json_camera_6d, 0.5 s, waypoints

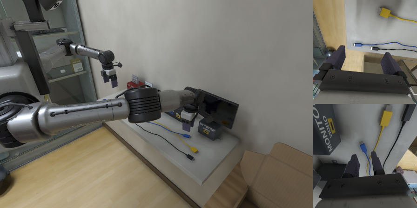R 159 110 872, -1 85 53, -54 45 -71, 33. L -306 -142 1165, 0 85 53, 68 39 -62, 94. Base. Camera 637, 0 -85 -53
{"right": {"position": [0.159, 0.110, 0.872], "rotation": [0.843, 0.291, -0.452, -0.537, 0.448, -0.715], "gripper": 0.033}, "left": {"position": [-0.306, -0.142, 1.165], "rotation": [0.735, -0.364, 0.572, 0.678, 0.392, -0.622], "gripper": 0.094}, "base": [0.000, 0.000, 0.000]}

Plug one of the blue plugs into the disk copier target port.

{"right": {"position": [0.162, 0.117, 0.878], "rotation": [0.814, 0.318, -0.486, -0.581, 0.439, -0.686], "gripper": 0.033}, "left": {"position": [-0.315, -0.140, 1.173], "rotation": [0.725, -0.370, 0.581, 0.689, 0.386, -0.614], "gripper": 0.094}, "base": [0.000, 0.000, 0.000]}
